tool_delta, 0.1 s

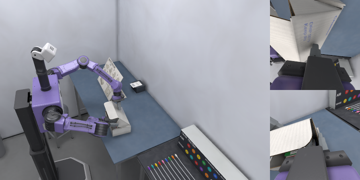R -98 1290 1213, 91 30 28, 27 8 -96, 26. L -81 1249 1347, 14 93 -35, 93 1 37, 0. Base. Camera 2222, 3 61 79, 100 -4 0

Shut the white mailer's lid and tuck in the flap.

R501500489500500500499 L500498503500500500501 B500500500
